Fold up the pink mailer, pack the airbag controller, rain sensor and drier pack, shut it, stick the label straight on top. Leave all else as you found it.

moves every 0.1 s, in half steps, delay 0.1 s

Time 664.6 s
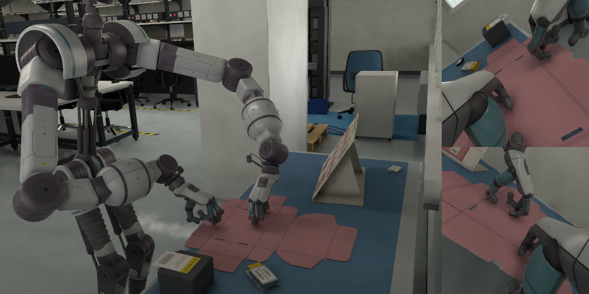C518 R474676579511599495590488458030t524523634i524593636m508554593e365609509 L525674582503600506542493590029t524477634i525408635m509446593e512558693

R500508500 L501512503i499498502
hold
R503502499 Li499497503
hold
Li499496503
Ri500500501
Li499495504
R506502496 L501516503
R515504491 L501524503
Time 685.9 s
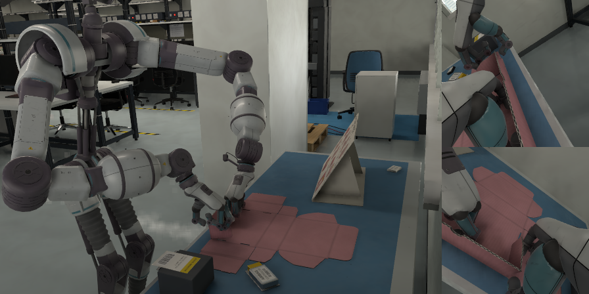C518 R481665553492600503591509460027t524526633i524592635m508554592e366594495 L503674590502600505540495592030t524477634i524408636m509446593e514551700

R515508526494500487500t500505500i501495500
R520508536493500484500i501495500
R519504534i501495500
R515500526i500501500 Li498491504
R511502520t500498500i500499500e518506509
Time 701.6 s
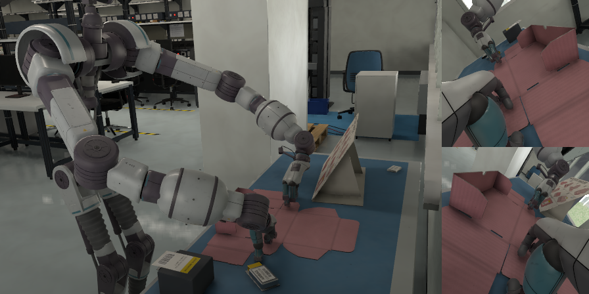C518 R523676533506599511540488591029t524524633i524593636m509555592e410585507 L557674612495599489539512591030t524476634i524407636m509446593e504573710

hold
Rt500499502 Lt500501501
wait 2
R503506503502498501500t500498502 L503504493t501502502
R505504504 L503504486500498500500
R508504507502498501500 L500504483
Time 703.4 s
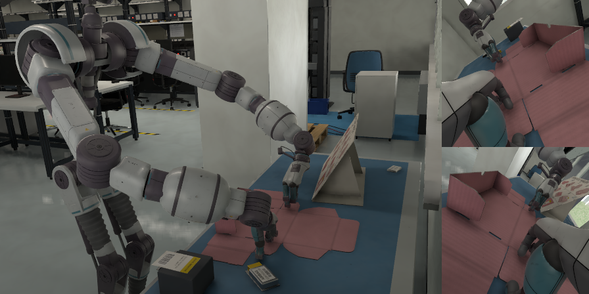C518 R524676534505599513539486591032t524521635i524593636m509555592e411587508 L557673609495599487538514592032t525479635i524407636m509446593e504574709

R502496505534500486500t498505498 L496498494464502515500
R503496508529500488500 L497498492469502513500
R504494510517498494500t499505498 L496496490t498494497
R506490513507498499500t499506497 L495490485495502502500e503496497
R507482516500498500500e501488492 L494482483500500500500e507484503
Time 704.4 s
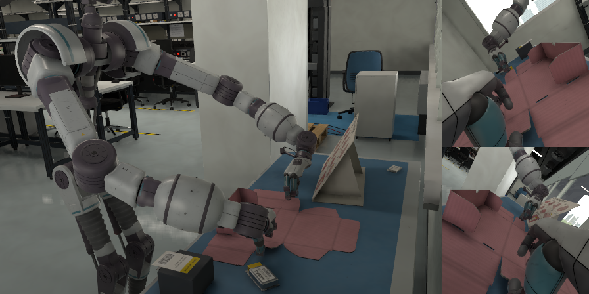C518 R524670534513594530537467587029t523525633i524593636m509555592e409589508 L557668609488594470537533587029t522476633i524407636m509446593e502578711

Rt501503500 Lt501497500
Rt501502500 L494502489
Rt501502501
R503502514500498500500 L494502489t501497500
R506492517495498502500 L493492484505500498500
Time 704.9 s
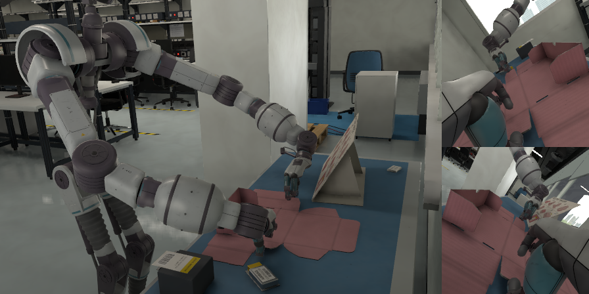C518 R524670534513594531537467587029t524524633i524593636m509555592e409589508 L557668609487594470536533587029t523476633i524407636m509446593e502578711

R508480523489500506500t501502500 L489480478510500496500t501497500
R511470532482500508500 L486468471516500493500t501497500
R513468538479500509500t500503500 L484468465520500493500
R514470545480500507500 L481470456521502491500
R517478550482500508500t500501500 L479476451518502492500t500499500e523456479
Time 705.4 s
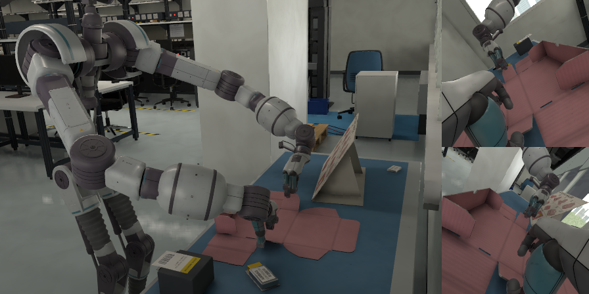C518 R526663538508598517538481590030t524523634i524593636m509555592e410582504 L556661605493598482537520591030t524476634i524407636m509446593e506569712

R521496556t500503500i500498500m500500499 L477494445510500496500t500498500i500502500m500500499
R524516559t501503500i501496499m500499497e532502522 L476514441504500500500t500495500i501505499m500500496
R524530559499500502500m500499496 L474530442502500501500t500498501i501504499
R528516552497500501500t501505498i501495498 L482518443503500499500t500497499i500503498m500500496
R524512547t500505499i500496499m500500497 L483512450t500495499i500504499m500500497
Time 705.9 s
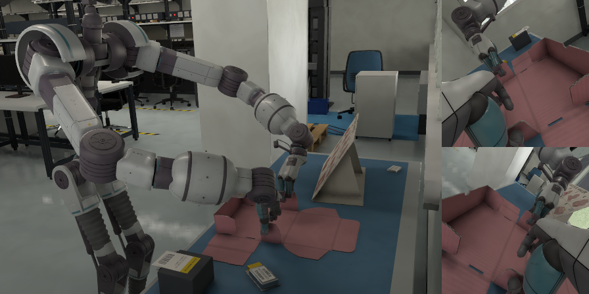C518 R531664551504599510538489592025t524526634i525589635m509554589e417581508 L550662592495599490538511592025t524473634i525411635m509446589e508567704

R512528544t500506498i500496499m500501497 L478528459i500504499m500500497
R507542531497500501500t500504500i500498500 L483540472503500499500t500496499e497518464
R508544518496500500500t500502500m500500499 L493542480e498514469
R507542514t500503500i500501500m500500501 L495542485t500497500i500499501m500500501
R502540512t500503500i500501501 L493540491503500499500t500497500i500498501
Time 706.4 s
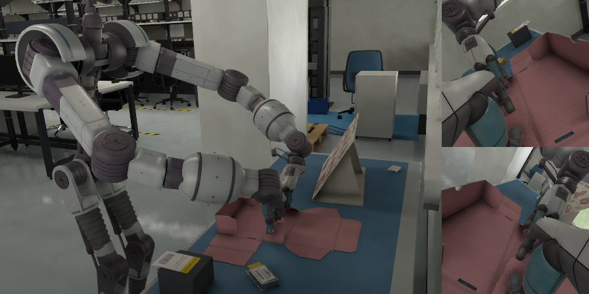C518 R534672557504599509539490592015t524532632i526580634m509555586e421585515 L548669586496599491538510592015t524468632i526420633m509445586e507572696

R500528511t500503501i500499500 L494526493t500497501i500500499
Rm500500498 Lm500500499
Rt501501501m500500496 Lt501499502i501504497m500500498
Rt501499502i501497497 Li501505496m500500496
R503508510t501498502m500500497 Lt501501503i501504497m500500496
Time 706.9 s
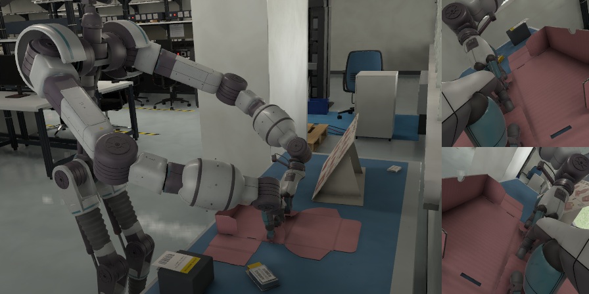C518 R534675557505599511539488591013t524536630i525584638m509555584e421587516 L548673586496599489538512592013t524463630i525415637m509445585e506574696

Ri501498497m500500499 Lt501502503i501503497m500500496
Rt501497503i501499497m500500501 Lt501503503i501502497m500500499
Rm500500503 Lt501504503i501501497m500500502
Rm500500504 Lm500500504
Rt501496503m500500504 L495508491m500500504
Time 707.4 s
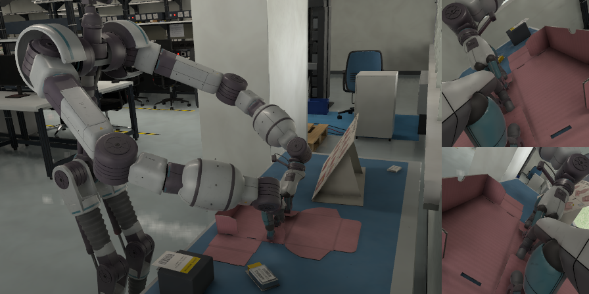C518 R534675557505599511538488592013t524536630i525584638m509555585e421587516 L548673586496599489538512592013t524463630i525415637m509445583e506574696

R503510510i500499497m500500504 L495510491m500500504
Li500500498m500500504
Rm500500503 Lt500505503
Lm500500503
Lt501505503
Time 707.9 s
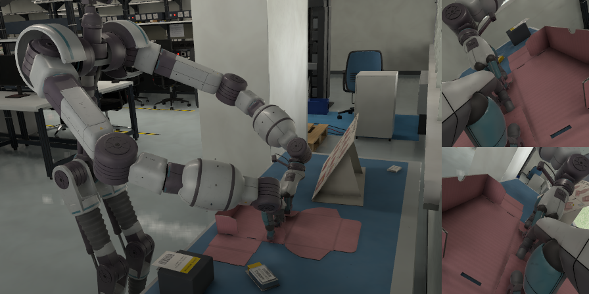C518 R534675557505599511538488592013t524536630i525584638m509555590e421587516 L548673586496599489538512592013t523464630i525415638m509446590e506574696

hold
Ri500500497 Lt501504503i501501497
Lm500500498
Rm500500501 Li501502497
Lm500500497
hold
R504496506 L500496496508500497500
R503472497491500505500 L506472500510500496500i501501497
R504454480490500504500e505460472 L519452512m500500501
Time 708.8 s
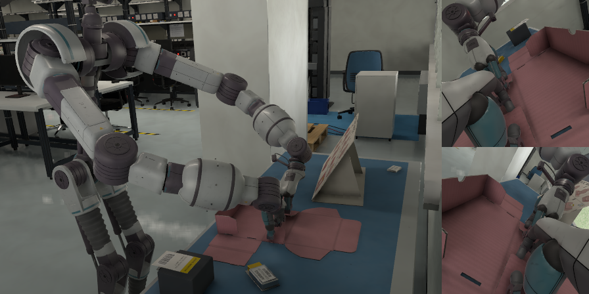C518 R534673557504599510538489592014t524535632i525584636m509555591e420586515 L548671586496599490538511592015t524466632i525415636m509446587e507573697

R503448456t500498501i500499499 L534446529t500501501i500502498
R501462451t499500500i500498500m500500501 L533462535t500497500i500503499m500500499
Rt500501500 L517486522t500500501i500500501m500500501e507482505
R500498496 Lt500499500i500500501m500500505e504492495
Lt500501501m500500503
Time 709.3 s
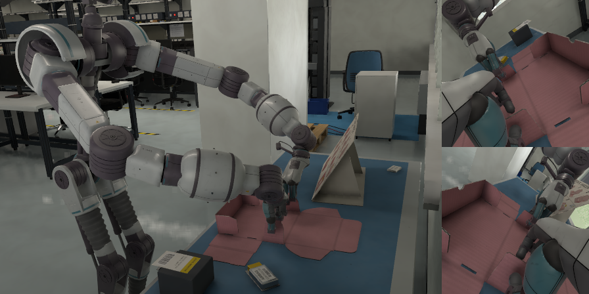C518 R534665550503600507538493592015t524534633i526583635m509555592e420580511 L554663591498600493538507592014t524466633i526417635m509446589e509566700

Lm500500504
hold
R500500500m499500501 L500500500
R498500499 L497500501
R497502501 L497502501
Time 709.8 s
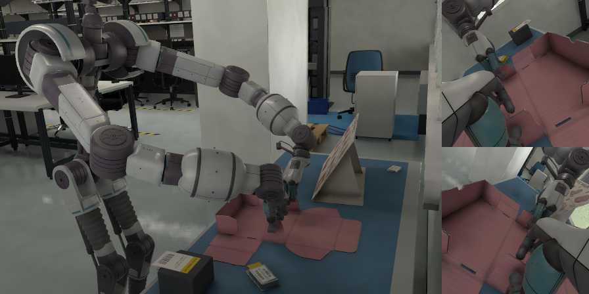C518 R534665549503600506538493592014t524534633i526582635m508554593e420580510 L554662591498600493538507592015t524466634i526417635m509446593e509566700

hold
R497504501 L497504501
Lt500500499
hold
hold
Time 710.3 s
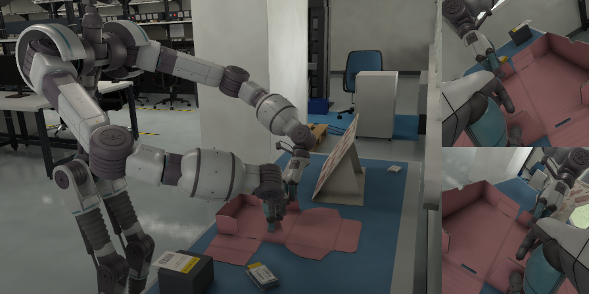C518 R534665549503600506538493592014t524534633i526582635m508554593e420580510 L553663591498600493538507592015t524466633i526417635m509446593e509566700

hold
hold
R497502501 L496502500
hold
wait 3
R497476497t500498500i500502500 L526502515507500499500t500498500i500502500
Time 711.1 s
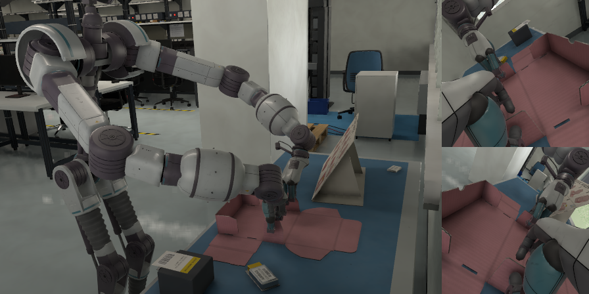C518 R533665549503600506538493592014t524534633i526582635m508554593e420580510 L553663591498600493538507592015t524467633i526417635m509446593e509566700

R494450493t500494500i499506500 L550504527513500494500i500502499m500500499
R486424497497500501500t500491500i499509500 L545500522512500496500t501495499i501505498m500500497
R471428512497500503500t500491502i499508501e474462457 L516502509t500492497i501508497m500501496
R451454547494500504500t499495501e469470459 Lt500501501i500500501m500500501
R432484576491500505500e468482468 L499500502501500498500t500500501i500501502
